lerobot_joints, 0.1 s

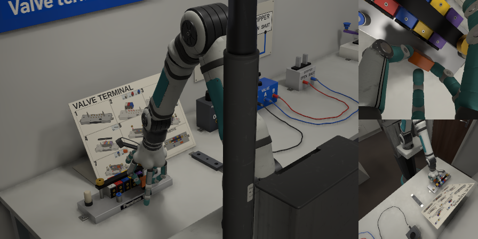R joints 8 22 124 9 16 91, 556 -60 67, 30 0 -95, -29 -95 -9, 31, tips 0 -25 147, 89 -29 145, 16 22 147, -10 15 144, -89 -29 146. Torso joints 726. Base. Camera -527 703 935, 68 -57 -45, -66 -75 -3
{"j1.pos": 8.3, "j2.pos": 22.3, "j3.pos": 124.5, "j4.pos": 9.3, "j5.pos": 16.1, "j6.pos": 91.0, "grip.pos": 19, "thumb_x.pos": 0.0, "thumb_y.pos": -24.9, "thumb_z.pos": 146.9, "index_x.pos": 89.0, "index_y.pos": -29.1, "index_z.pos": 144.7, "middle_x.pos": 15.8, "middle_y.pos": 22.0, "middle_z.pos": 146.6, "ring_x.pos": -10.5, "ring_y.pos": 14.7, "ring_z.pos": 143.6, "little_x.pos": -88.5, "little_y.pos": -29.0, "little_z.pos": 145.6, "t1.pos": 725.7, "forward.pos": 0.0, "left.pos": 0.0, "turn_left.pos": 0.0}

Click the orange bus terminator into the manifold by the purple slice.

{"j1.pos": 8.1, "j2.pos": 23.1, "j3.pos": 123.3, "j4.pos": 7.2, "j5.pos": 17.6, "j6.pos": 93.8, "grip.pos": 10, "thumb_x.pos": 0.0, "thumb_y.pos": -14.9, "thumb_z.pos": 142.8, "index_x.pos": 89.6, "index_y.pos": -29.0, "index_z.pos": 145.2, "middle_x.pos": 9.8, "middle_y.pos": 11.0, "middle_z.pos": 141.7, "ring_x.pos": -9.5, "ring_y.pos": 12.7, "ring_z.pos": 142.6, "little_x.pos": -89.1, "little_y.pos": -28.9, "little_z.pos": 144.8, "t1.pos": 725.7, "forward.pos": 0.0, "left.pos": -0.1, "turn_left.pos": 0.0}
